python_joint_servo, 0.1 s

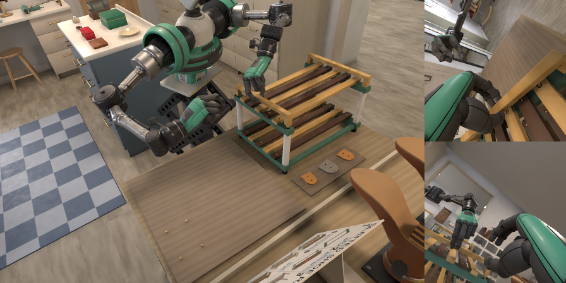R joints -23 73 34 89 -4 79 90, 417 -384 331, 33 83 -45, 17 41 89, 26, tips 15 26 125, 24 67 125, 6 67 125, -10 40 66, -21 39 59. L joints 101 10 -83 86 102 -57 -45, 451 -183 275, 32 -13 -94, 38 92 0, 13, tips 15 -32 124, 23 -60 125, 6 -60 125, -10 -43 56, -22 -42 51. Torso joints 247. Base. Camera 879 -975 839, -49 58 -65, 81 57 -11
right.servo_j([-0.406, 1.275, 0.586, 1.545, -0.078, 1.372, 1.569])
right.gripper.move(0.026)
right.move_thumb(0.015, 0.026, 0.125)
right.move_index(0.024, 0.067, 0.125)
right.move_middle(0.006, 0.067, 0.125)
right.move_ring(-0.010, 0.040, 0.066)
right.move_little(-0.021, 0.039, 0.059)
left.servo_j([1.756, 0.173, -1.451, 1.497, 1.785, -1.002, -0.786])
left.gripper.move(0.013)
left.move_thumb(0.015, -0.032, 0.124)
left.move_index(0.023, -0.060, 0.125)
left.move_middle(0.006, -0.060, 0.125)
left.move_ring(-0.010, -0.043, 0.056)
left.move_little(-0.022, -0.042, 0.051)
torso.move(0.247)
base.move(0.000, 0.000, 0.000)

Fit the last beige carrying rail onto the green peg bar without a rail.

right.gripper.move(0.027)
right.move_ring(-0.010, 0.040, 0.065)
left.servo_j([1.749, 0.173, -1.455, 1.499, 1.779, -0.995, -0.787])
left.gripper.move(0.000)
left.move_thumb(0.016, -0.052, 0.117)
left.move_index(0.021, -0.048, 0.121)
left.move_middle(0.006, -0.051, 0.121)
left.move_ring(-0.010, -0.043, 0.055)
